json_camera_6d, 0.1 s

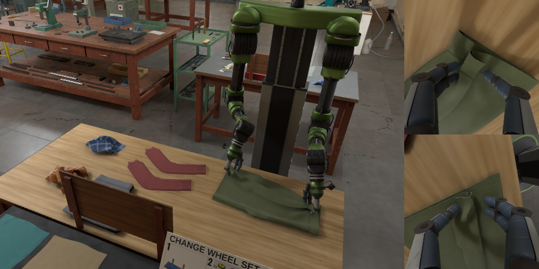R 157 184 1608, -2 84 54, 67 -39 63, 43, tips 0 -30 146, 12 31 146, -12 30 147. L 483 324 1399, -3 84 54, 5 54 -84, 44, tips 0 30 145, 12 -31 146, -12 -30 146. Base. Camera 1832, 3 -85 -53
{"right": {"position": [0.157, 0.184, 1.608], "rotation": [-0.738, -0.376, 0.560, 0.675, -0.389, 0.627], "gripper": 0.043, "thumb": [0.000, -0.030, 0.146], "index": [0.012, 0.031, 0.146], "middle": [-0.012, 0.030, 0.147]}, "left": {"position": [0.483, 0.324, 1.399], "rotation": [0.998, -0.001, 0.059, 0.050, 0.544, -0.837], "gripper": 0.044, "thumb": [0.000, 0.030, 0.145], "index": [0.012, -0.031, 0.146], "middle": [-0.012, -0.030, 0.146]}, "base": [0.000, 0.000, 0.000]}

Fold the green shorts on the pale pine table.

{"right": {"position": [0.161, 0.182, 1.611], "rotation": [-0.738, -0.376, 0.560, 0.674, -0.390, 0.628], "gripper": 0.056, "thumb": [0.000, -0.037, 0.145], "index": [0.012, 0.037, 0.146], "middle": [-0.012, 0.036, 0.147]}, "left": {"position": [0.482, 0.322, 1.403], "rotation": [0.998, -0.001, 0.059, 0.050, 0.545, -0.837], "gripper": 0.057, "thumb": [0.000, 0.038, 0.145], "index": [0.012, -0.036, 0.146], "middle": [-0.012, -0.036, 0.146]}, "base": [0.000, 0.000, 0.000]}
